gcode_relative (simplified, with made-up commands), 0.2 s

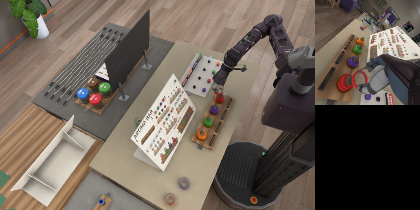R 364 -130 125, 1 0 -100, 38 92 0, 42, tips 13 12 104, 20 67 105, 5 67 105, -8 37 47, -19 35 43. Base. Camera 281 711 1201, 28 -47 -83, -91 -41 -8

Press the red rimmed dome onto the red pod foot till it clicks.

G91 G1 X-13.7 Y-1.5 Z-17.6 A-0.1 B0.2 C1.4 S27.4
M100 (thumb) 0.0 -1.7 0.9
